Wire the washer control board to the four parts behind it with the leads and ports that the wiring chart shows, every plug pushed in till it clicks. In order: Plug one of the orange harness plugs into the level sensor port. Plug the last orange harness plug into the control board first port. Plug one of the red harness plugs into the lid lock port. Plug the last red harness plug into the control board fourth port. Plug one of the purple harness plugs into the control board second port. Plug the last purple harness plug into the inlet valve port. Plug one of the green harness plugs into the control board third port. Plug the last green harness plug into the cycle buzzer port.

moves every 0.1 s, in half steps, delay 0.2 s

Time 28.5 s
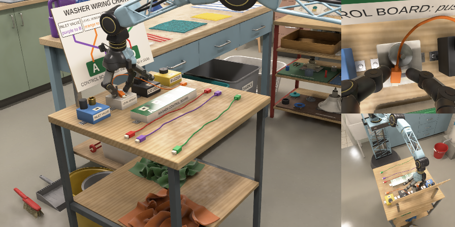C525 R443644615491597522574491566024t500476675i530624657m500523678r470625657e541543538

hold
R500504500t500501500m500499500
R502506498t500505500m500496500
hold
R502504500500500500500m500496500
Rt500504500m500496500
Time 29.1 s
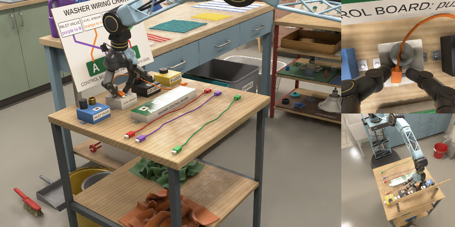C525 R443645615490597521575494566022t500477676i530624657m500522678r470625657e541542538

Rt500504500m500496500
Rt500501500m500499500
Rt500503499i500497502m500495498r500498502
Rt500506498i500493506m500490496r500493506
R502504502500500500500i500492506r500492507
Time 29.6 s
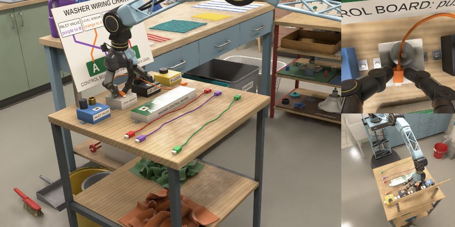C525 R443645615489597521575494566015t500480676i530624657m500519678r470625657e541541538

R502502502t500507498i500492506m500490497r500492507
R502498502i500492506r500492506
R500490500i500492505r500492506
R500484500502500500500t500505498i500492505m500492497r500493505
R500484500509496509500t500503499i500492505m500495498r500495503
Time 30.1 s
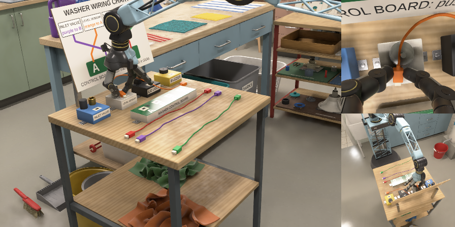C525 R443645615489597520575495566013t500481676i530614665m500518678r470615665e542541539

R502488500518492516500t500502499i500495503m500496499r500500499
R504490497523488521500t500503499i500498502r500502498
R504492497525488523500t500504499m500494498r500499500
R506496499527488526500t500505498i500499501m500493497r500494503
R506496501527488526500i500496502m500492497r500493504
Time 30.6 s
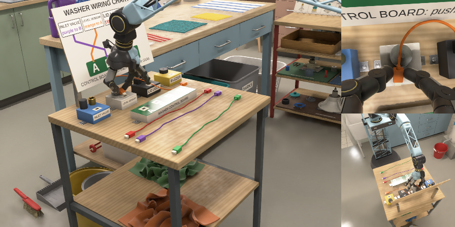C525 R443642615479593529572495569014t500481676i530605671m500518678r470609669e543529533

R506496499527488526500t500506498i500495502m500491497r500492504
R504498501525490525500i500494503m500490497r500493504
R504500501525490525500t500506498i500494503r500493504
R504498502525490523500
R507500509521490521500i500496502r500496502
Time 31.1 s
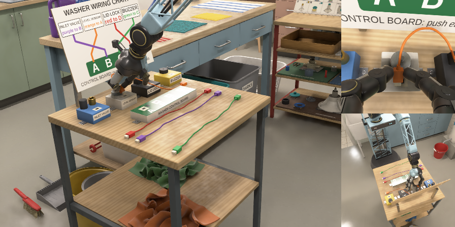C525 R444641615456578545566494575013t500481676i530600673m500518678r470600673e545516525

R507502511516492516500
R505502511509496509500
Rt500505498m500492497
Rt500503499i500502499m500495498r500502499
R502500500i500507496m500496499r500507496
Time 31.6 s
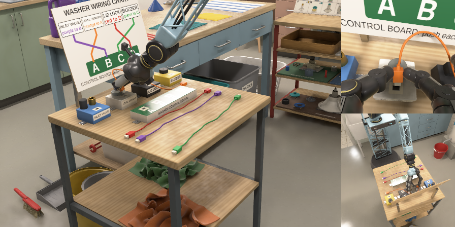C525 R444640617441562552561491579013t500481676i530595676m500518678r470595676e545516525

R502502500500502500500i500510495r500510495
R501506496502508496500i500510495r500510495
R499512492505512495500i500507496r500507496
R500512488506510497500i500504497m500495498r500504497
R503510494i500502499
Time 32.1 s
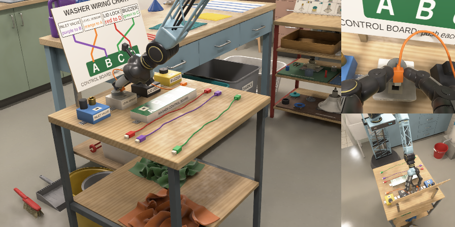C525 R445641617443562554563491577014t500481676i530604672m500518678r470604672e544517522

R504506501502502498500
R502506500i500501500r500501500
R501506496i500501499r500501500
hold
R504502499
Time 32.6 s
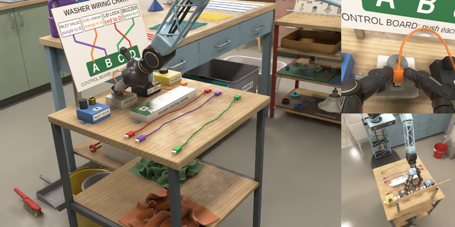C525 R445643616446561558566487574014t500481676i530608669m500518678r470608669e540521513

R506498497496498499500
R506498497494498499500
R508496499492500499500
R506498497492500497500
R506496497490500497500
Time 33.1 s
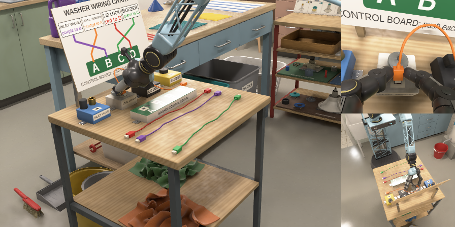C525 R446643615446562556565488575014t500481676i530609668m500518678r470609669e541520515

R506498497489498494500
R506496499489500494500r500501500
R506496497489500494500
R506498497491500495500
R504500501494500497500r500501499
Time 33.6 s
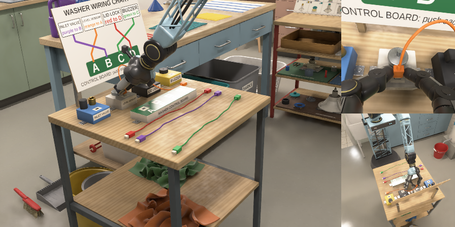C525 R448643614448569551565492576014t500481676i530609668m500518678r470609669e544515521

Rr500502498
hold
Rt500502499r500499500
hold
hold
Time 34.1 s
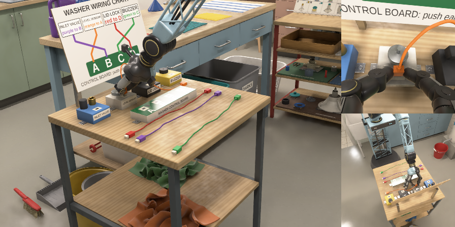C525 R448643614450572548565494576014t500481676i530609668m500518678r470611667e546514524

R500498500t500504499i500498501m500493498r500498502
R500496500500500502500i500496503r500496503
R500496498499500504500t500505499i500494504r500494504
R502498498499500506500i500494503
R502502498
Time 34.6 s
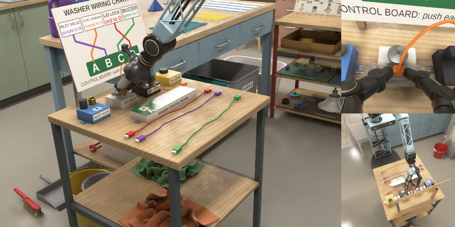C525 R448643614450572548565495576014t500481676i530608669m500518678r470608669e546514524

R502506500i500497501m500493497r500497501
R500508498
R500506500i500499501r500497501
R500508500496500498500t500505498i500498502m500491497r500497502
R500506502495500493500t500506497i500496502m500490496r500496502
